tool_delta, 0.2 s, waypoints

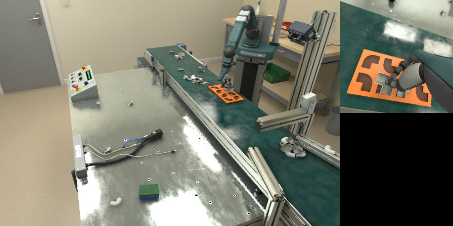R 404 809 1622, 51 84 -21, -86 51 -3, 0, tips 23 34 125, 20 48 120, 5 40 64. Base. Camera 1774, 0 53 85, 100 0 0

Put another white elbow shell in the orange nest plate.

R541482521500494488500t500501500i500499499m500500500
